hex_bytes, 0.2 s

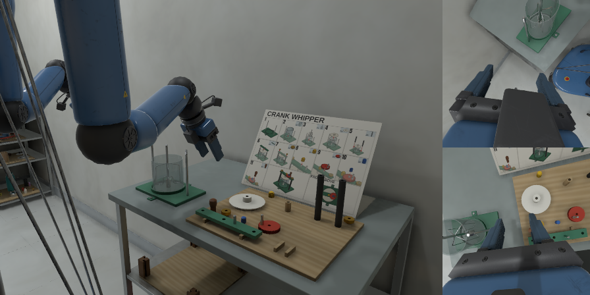R -31 273 923, 33 87 37, 74 0 -67, 52. L -413 219 1120, 55 81 19, -20 35 -92, 94. Base. Camera 453, 0 27 96, 100 0 0

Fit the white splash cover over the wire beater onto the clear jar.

82699C99279B7F68DC71E800800800800800800000800800800
